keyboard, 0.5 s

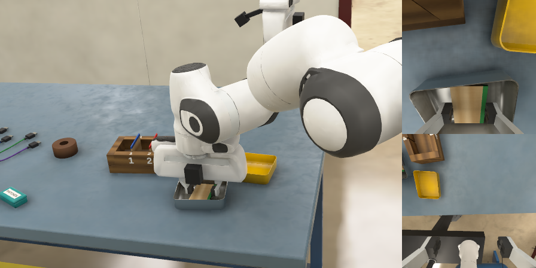R 151 416 1240, -3 100 0, 31 1 95, 80. L -59 640 996, 0 100 0, 96 0 -28, 44. Camera 665, -4 45 89, 100 10 0

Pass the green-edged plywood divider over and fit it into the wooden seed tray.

R> a27 r10 s74 k1 q10 j13 L> d4 r69 s3 i1 q8 l12 x10
